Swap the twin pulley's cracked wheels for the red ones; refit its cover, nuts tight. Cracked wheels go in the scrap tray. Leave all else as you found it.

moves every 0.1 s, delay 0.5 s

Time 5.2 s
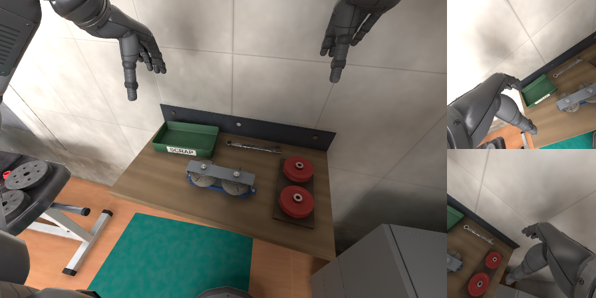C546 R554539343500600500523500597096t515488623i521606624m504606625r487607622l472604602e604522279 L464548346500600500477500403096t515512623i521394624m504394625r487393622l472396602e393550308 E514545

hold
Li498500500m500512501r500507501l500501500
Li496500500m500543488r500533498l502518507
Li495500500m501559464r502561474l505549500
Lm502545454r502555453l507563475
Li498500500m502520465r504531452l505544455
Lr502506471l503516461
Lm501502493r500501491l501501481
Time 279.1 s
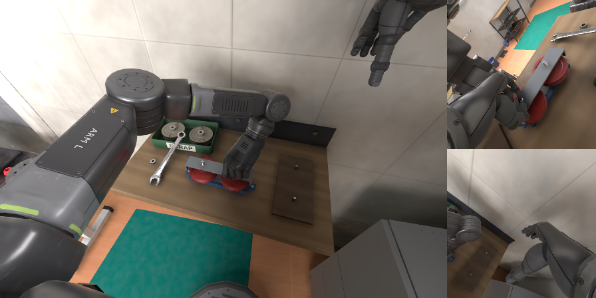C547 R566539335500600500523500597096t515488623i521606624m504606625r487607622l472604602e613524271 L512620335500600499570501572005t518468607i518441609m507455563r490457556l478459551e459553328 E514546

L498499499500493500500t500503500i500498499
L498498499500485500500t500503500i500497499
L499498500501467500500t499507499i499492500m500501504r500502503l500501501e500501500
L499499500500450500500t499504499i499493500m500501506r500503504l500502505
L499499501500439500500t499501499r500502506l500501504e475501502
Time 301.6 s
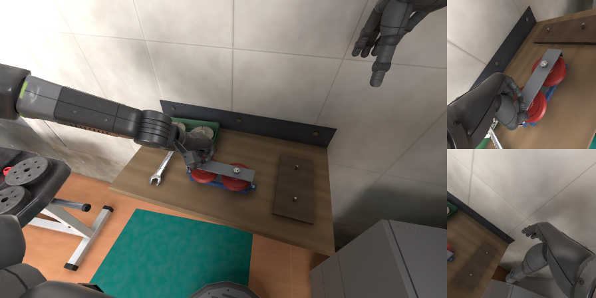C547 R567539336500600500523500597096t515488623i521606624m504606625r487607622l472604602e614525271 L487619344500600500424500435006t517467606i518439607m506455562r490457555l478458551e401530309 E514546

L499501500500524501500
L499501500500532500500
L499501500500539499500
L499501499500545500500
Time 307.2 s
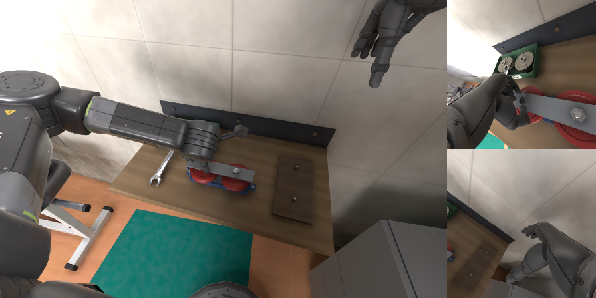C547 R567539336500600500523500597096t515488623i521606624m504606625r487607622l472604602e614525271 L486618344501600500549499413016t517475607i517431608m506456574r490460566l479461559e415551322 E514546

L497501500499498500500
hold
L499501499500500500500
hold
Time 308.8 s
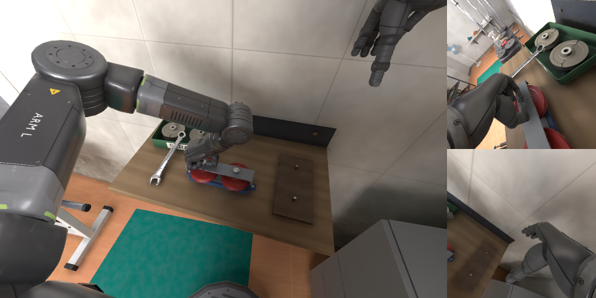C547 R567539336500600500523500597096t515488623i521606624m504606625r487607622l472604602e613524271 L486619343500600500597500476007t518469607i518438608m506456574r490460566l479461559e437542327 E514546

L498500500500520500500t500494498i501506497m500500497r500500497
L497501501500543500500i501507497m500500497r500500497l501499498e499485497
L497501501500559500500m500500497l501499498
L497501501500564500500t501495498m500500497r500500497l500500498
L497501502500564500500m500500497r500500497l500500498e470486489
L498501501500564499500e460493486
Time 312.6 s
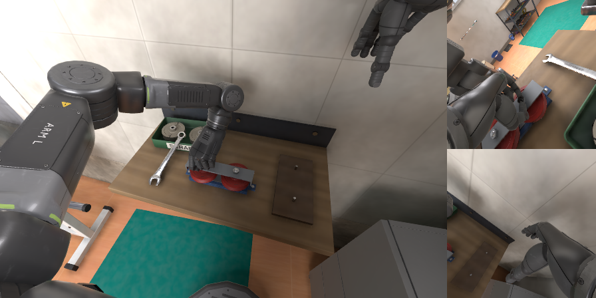C547 R567539336500600500523500597096t515488623i521606624m504606625r487607622l472604602e613524271 L487620343500600500564500577005t518467606i518440608m506455563r490458556l478458551e437550328 E514546

Lt500501500i500499500
L498499499500497499500t500501500i500499500
L499499499500493500500t500502500i500498500
L499499500500485500500t500502499i500498499e511499501
L499499500500467500500t499506499i499494499m500501502r500501501l500501501
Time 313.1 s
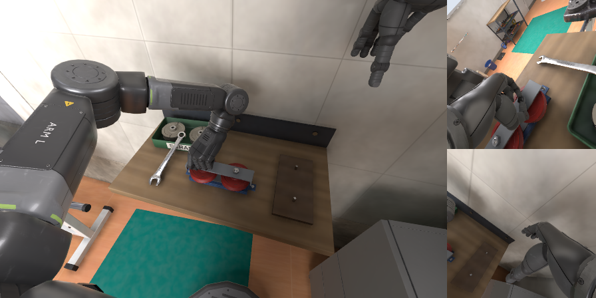C547 R567539336500600500523500597096t515488623i521606624m504606625r487607622l472604602e613524271 L487620343499600500570500572005t518468606i518440608m506455563r490458556l478458551e438550328 E514546

L499498501500450500500t499506500i499494500m500501505r500503503l500500503e491503499
L499499501500439499500t499503500m500502507r500501506l500502505
L499500501500438499500i500498500m500501507r500501505l500501503e471500494
L498501501500437499500t500499500m500500506l501502504
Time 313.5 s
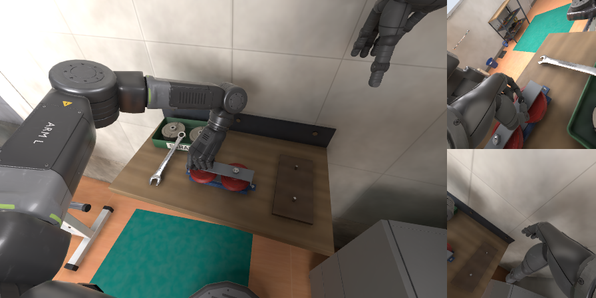C547 R567539336500600500523500597096t515488623i521606624m504606625r487607622l472604602e613524271 L487619343500600500566500575008t518469607i518439608m506455563r490458556l478458551e437550328 E514546

L499500501500437500500r500500502
L499500500500437500500m500500503r500500502l501501503e459494484
L498500500500438499500r500500502
L498501500501439499500m500500501r500500502l500500502e463484479
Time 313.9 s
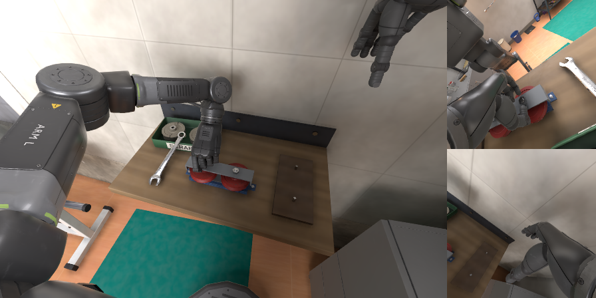C547 R567539336500600500523500597096t515488623i521606624m504606625r487607622l472604602e613524271 L487618343499600500513500599016t517475606i517433608m506456567r490460559l478459554e430551327 E514546

L498500500501442499500r500500502l500500501
L498500500501451499500
L498501499500461498500e494476492
L498501500500469499500
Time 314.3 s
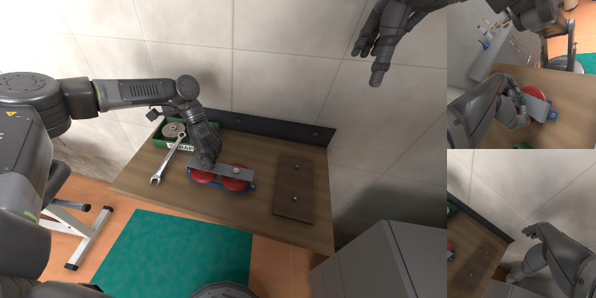C547 R567539336500600500523500597096t515488623i521606624m504606625r487607622l472604602e614524271 L487618344498600500435499576015t517475606i517432608m506457573r490460563l479461558e412551321 E514546

L498500501500470500500
L497500501501472500500
L497500499500474500500e514476504
L498500499500475500500e508496505
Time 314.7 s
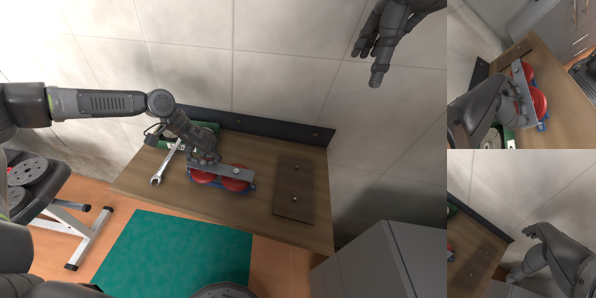C547 R567539336500600500523500597096t515488623i521606624m504606625r487607622l472604602e614525271 L487619344499600500400499508015t517474606i517432608m506457574r490460566l479461560e398546312 E514546

L498500500500474500500e501513505
L498500502500474499500e500521506
L497501501500469500500e505529510
L497500501500459500500
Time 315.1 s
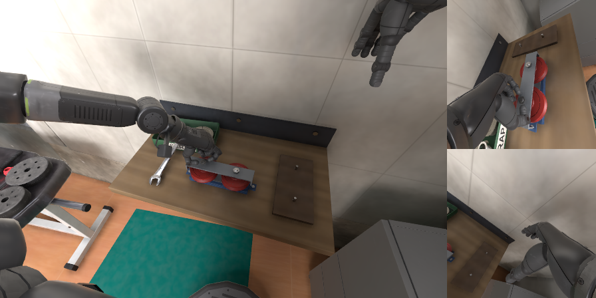C547 R567539336500600500523500597096t515488623i521606624m504606625r487607622l472604602e614525271 L487618344500600500405500467015t517474606i517432608m506457574r490460566l479461560e397536309 E514546

L497500500501450500500
L498500500501444500500
L499501499501439500500
L499501499500438500500e569504537
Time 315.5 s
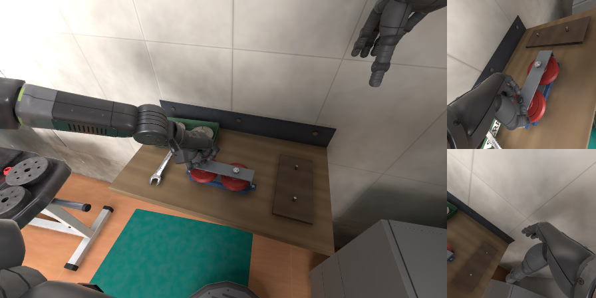C547 R567539336500600500523500597096t515488623i521606624m504606625r487607622l472604602e614525271 L487618343500600499422499438015t517474606i517432608m506457574r490460566l479461560e395540308 E514546

L499501499500437500500
L499502498500437501500e573501528
L499505496499437501500e575485521
Re511508490 L499504497499438502500e572471515
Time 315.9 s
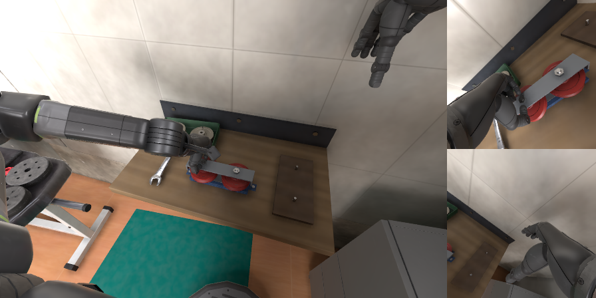C547 R567539336500600500523500597096t515488623i521606624m504606625r487607622l472604602e614525271 L486618344500600499473499404015t517474606i517432608m506457574r490460566l479461560e400548313 E514546

Re511505489 L500501499500442501500e562471508
L499505498500462501500
L499499500500484500500
hold
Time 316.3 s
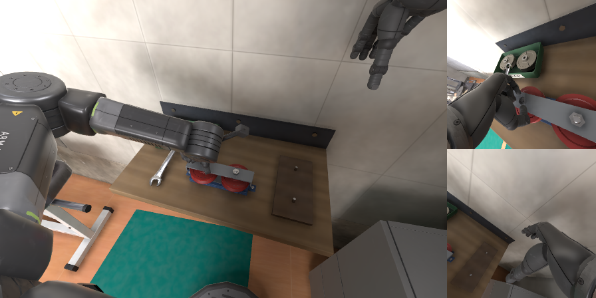C547 R567539336500600500523500597096t515488623i521606624m504606625r487607622l472604602e614525271 L486619344502600500555499416015t517474606i517432608m506457574r490460566l479461560e419551324 E514546

hold
Li500501500
Lt501495500i500505500
hold
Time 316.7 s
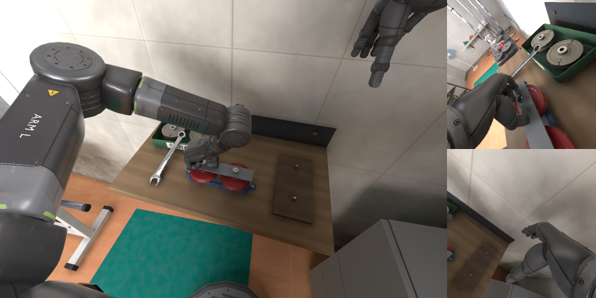C547 R567539336500600500523500597096t515488623i521606624m504606625r487607622l472604602e613524271 L486619343500600501597500474015t517474606i517432608m506457574r490460566l479461560e436542327 E514546

Li501505500
Lt500498500i501505500
Li501505500
L498501500t500498500i499500500
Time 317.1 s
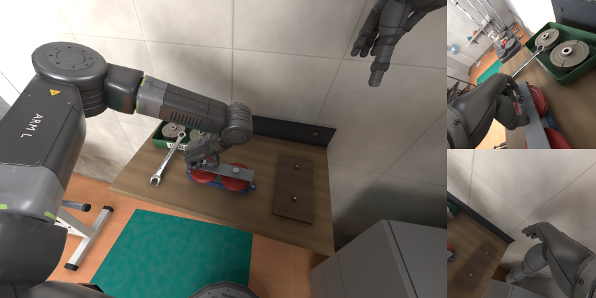C547 R567539336500600500523500597096t515488623i521606624m504606625r487607622l472604602e614524271 L486619343500600500597500476015t517474606i517432608m506457574r490460566l479461560e437542327 E514546

Lt500497500
Lt500500499i500502499
Lt501498498i501505498m500500498r500499498l500500499
Lt501496497i502508497m500500497r500500497l501500497
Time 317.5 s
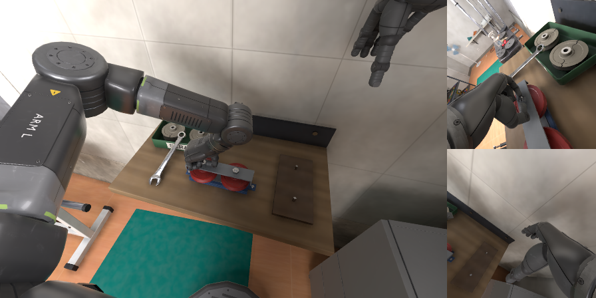C547 R567539336500600500523500597096t515488623i521606624m504606625r487607622l472604602e613524271 L486619343500600500597500476008t518469607i518438608m506457574r490460566l479461560e436542327 E514546

L498501500500515500500i501507497m500500497e513493500
L498501501500538500500t500495498i501507497m500500497r500500497l501499497
L498501501500557500500m500500497r500500497l501500497e490482495
L497501501500564500500t500495498m500500497r500500497
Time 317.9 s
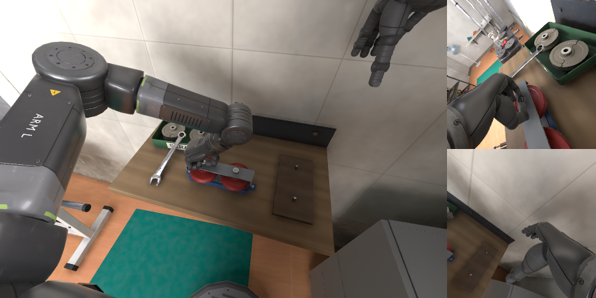C547 R567539336500600500523500597096t515488623i521606624m504606625r487607622l472604602e614524271 L486619343500600500597500476006t517468607i518438608m506457574r490460566l479461560e437542327 E514546

L497501501500564500500m500500497r500500497l500500498e471486490
L498501501500563500500m500500497r500500497l500500498
L499501501500563499500e454502483
L499501501500564499500m500500497r500499498l500499498
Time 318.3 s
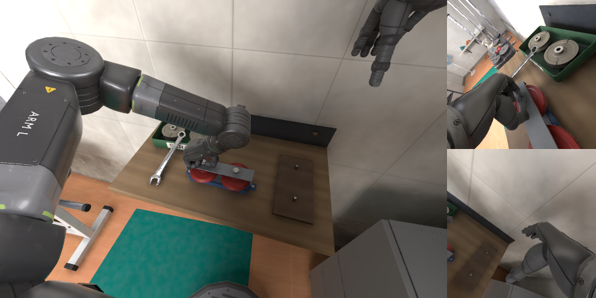C547 R567539336500600500523500597096t515488623i521606624m504606625r487607622l472604602e614524271 L486619343500600500590500456005t518468606i518440608m506457571r490460563l479461557e435540327 E514546

L499501500500562499500
L499501500500556500500e482490486
L499502499500549500500m500499498r499499499l500499499
L499501499500538500500e513475501
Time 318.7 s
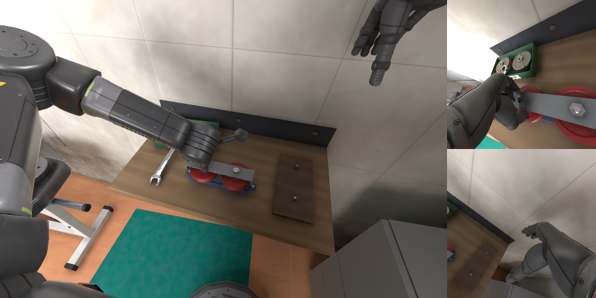C547 R567538336500600500523500597096t515488623i521606624m504606625r487607622l472604602e614524271 L486619343500600500525500403005t518467606i518440608m507456567r491460559l479461554e418535321 E514546

L499501499500527499500
L498501500499519500500r500498499l500499500
L497500501499517500500e523479507
L497500502500517501500e516491507
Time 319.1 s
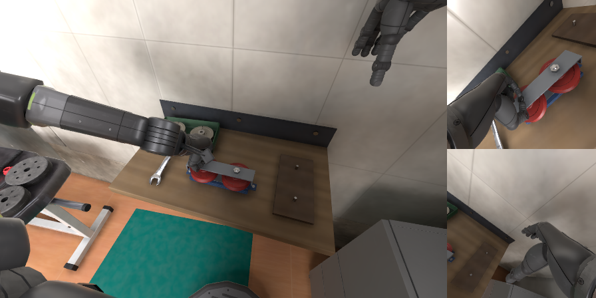C547 R567538336500600500523500597096t515488623i521606624m504606625r487607622l472604602e614524271 L487619344500600500445500416005t518467606i518439608m507456564r491459557l479460552e400537311 E514546

L498501501500518500500
L499501500499520500500e496526507
L499502499499525500500e492541507
L499501499499531500500e497545509
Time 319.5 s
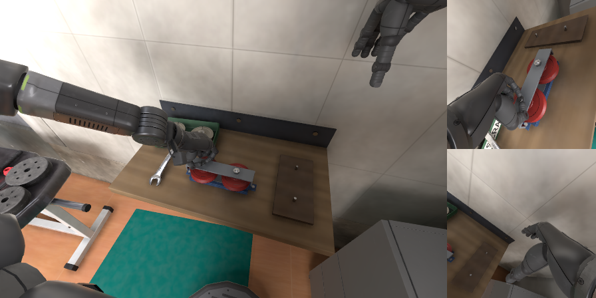C547 R567539336500600500523500597096t515488623i521606624m504606625r487607622l472604602e614524270 L487620344500600500416500446005t517467606i518439608m507455563r490458556l478459551e401528309 E514546

Re511506490 L499501499500535500500e507541512
L499501499500541500500
L499502499500550500500
L500502498500558500500
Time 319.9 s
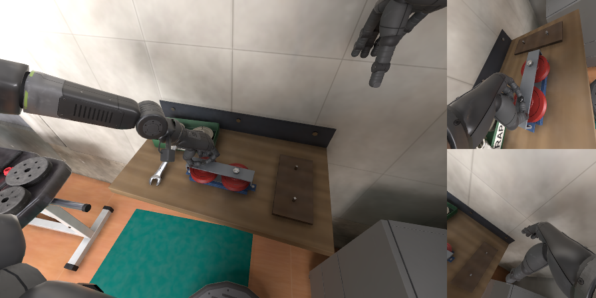C547 R567539336500600500523500597096t515488623i521606624m504606625r487607622l472604602e614524271 L487620344500600500405500468005t517467606i518439608m507455563r490457556l478458551e399533310 E514546

L499502498500563500500e557506532
L499501498500564500500
L499501497500565501500
L498501497500564501500e563494520
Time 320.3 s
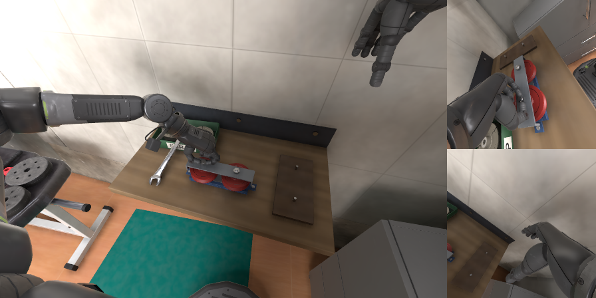C547 R567539336500600500523500597096t515488623i521606624m504606625r487607622l472604602e614524271 L487620344500600500401500513005t517467606i518439608m507455563r490457556l478458551e397550311 E514546

L497501497500565500500
L497501497500565500500e555489511
L497501498500565501500
L497501498500555501500e537491504
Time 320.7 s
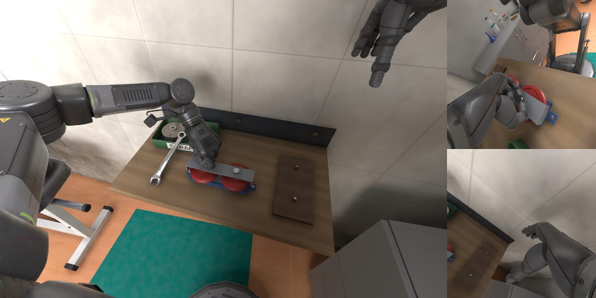C547 R567539336500600500523500597096t515488623i521606624m504606625r487607622l472604602e614524271 L488620344500600500442500581005t517467606i518439608m507455563r490457556l478458551e414554321 E514546

L497501499500533500500
L497501499500512500500
hold
hold
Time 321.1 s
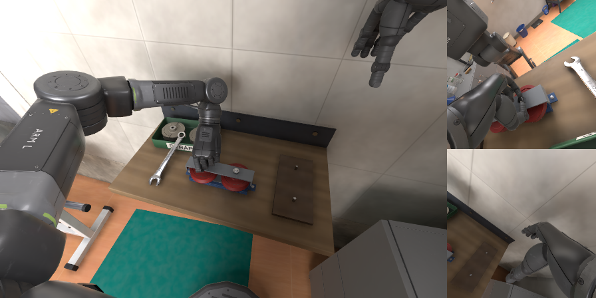C547 R567539335500600500523500597096t515488623i521606624m504606625r487607622l472604602e613524271 L487620343501600500525500597005t517468606i518440608m507455563r490457556l478458551e431553327 E514546

Lt500496499
Lt500498500i500503499
L497501500501498500500t500501500i500499500
L498500500501497500500
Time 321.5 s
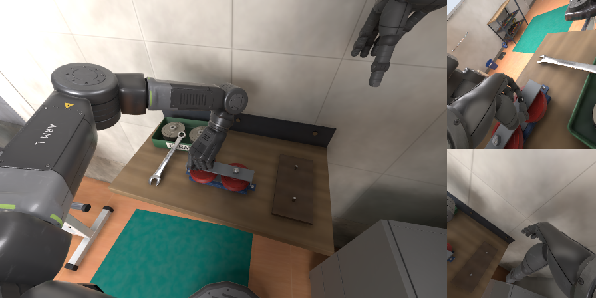C547 R567539336500600500523500597096t515488623i521606624m504606625r487607622l472604602e613524271 L487620343500600500569500572005t518468606i518440608m507455563r490457556l478458551e438551328 E514546

L498499500500492499500t500502500i500498500
L499498500500484499500t500502500i500497500
L499498500500467499500t500505501i499495500m500500501e500502500
L499499500500450500500t500505499i499494499m500501505r500501502l500500503
L499499501500440500500m500501506r500502506l501502505e481502497
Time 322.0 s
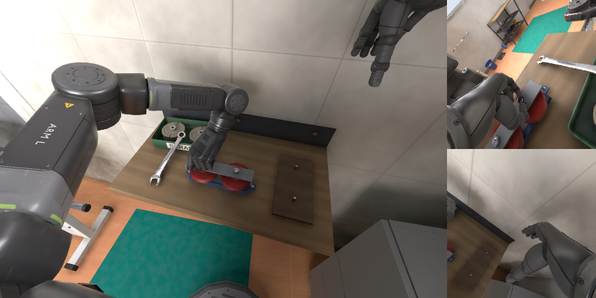C547 R567539336500600500523500597096t515488623i521606624m504606625r487607622l472604602e613524271 L487619343499600500569500572006t518469607i518440608m507455563r490457556l478458551e438551328 E514546

L499500501500438500500t500501499m500500506r500502504l500501503
L498501501500437500500i500499500m500500506r500503504l501502505e465499491
L498502500500437499500m500500505r500502503
L498500501501438499500r500501503e459494484
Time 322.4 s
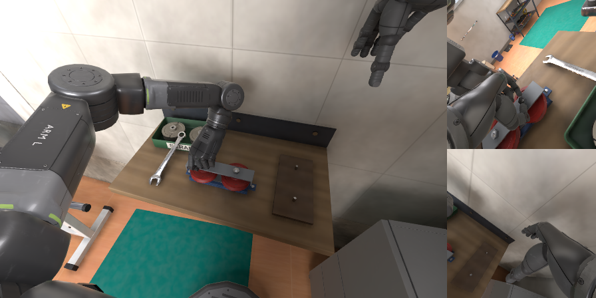C547 R567539336500600500523500597096t515488623i521606624m504606625r487607622l472604602e613524271 L487619343500600500551500586011t518472607i518436608m507455563r490457556l478458551e436551328 E514546

L498500501501438499500m500500502r500500502l500500502
L498500500500439499500r500500502e463486479
L498501500500442498500r500500502
Re511506490 L499500500501451498500r500499501e483477486
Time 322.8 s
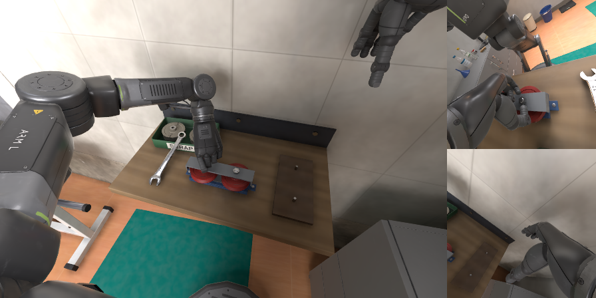C547 R567539336500600500523500597096t515488623i521606624m504606625r487607622l472604602e614524271 L487619343499600500471500596016t518475606i517432607m507456570r490460561l478460556e422553325 E514546

L499500499501461499500r500499501
L498500500500468500500
L497501500500469500500
L497501500500471500500e511474503
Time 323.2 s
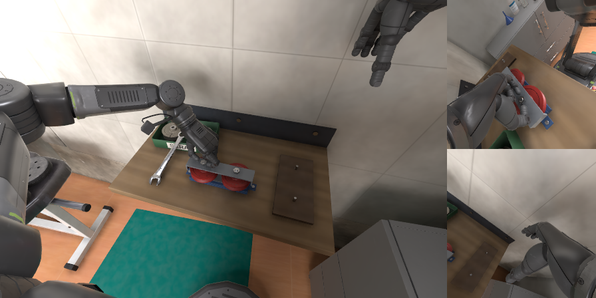C547 R567539336500600500523500597096t515488623i521606624m504606625r487607622l472604602e614524271 L487618344498600500409499542016t518475606i517432607m507457574r490461564l478461559e403551316 E514546

L498500499500472499500e509488504
L498500499500472499500e503507504
L498500501500471500500e501521506
Re512506489 L497501501500469500500e505528509
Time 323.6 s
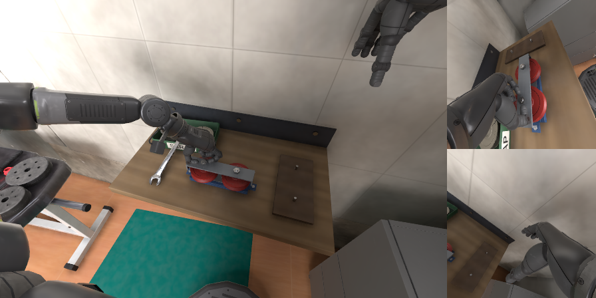C547 R567539336500600500523500597096t515488623i521606624m504606625r487607622l472604602e614524271 L487618344499600500401499485016t518475606i517432607m507456574r490460566l478461560e396544310 E514546

L497500501500461500500e512528513
L497501500500452500500
L498499500501444500500e543509532
L499501500501440500500
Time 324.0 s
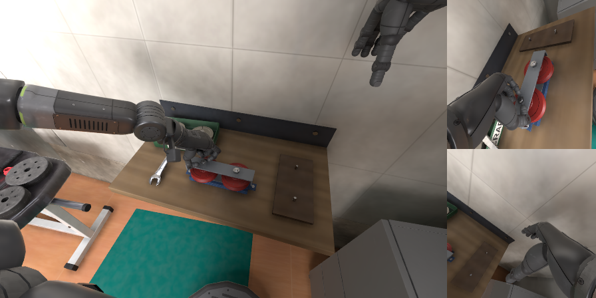C547 R567539336500600500523500597096t515488623i521606624m504606625r487607622l472604602e614524271 L487618343500600500414500449016t518475606i517432607m507456574r490460566l478461560e394540308 E514546

L499501499501438500500e567505539
L499501499500437501500
L499502498500437501500e575498531
L499504497499437501500e576478525
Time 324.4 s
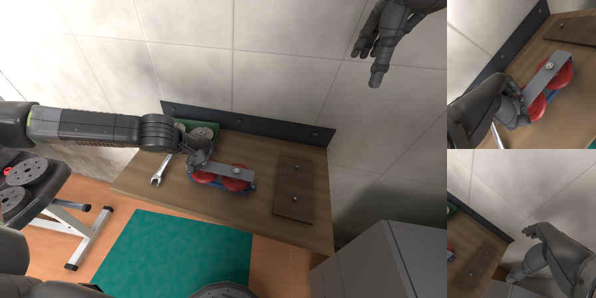C547 R567539336500600500523500597096t515488623i521606624m504606625r487607622l472604602e614525271 L486619344500600499450499413016t518475606i517432607m507456574r490460566l478461560e394552309 E514546

L499504498500437502500e575462518
Re511508491 L498503498500438502500e569461510
L499501499500456501500e552473504
L499499500500478500500
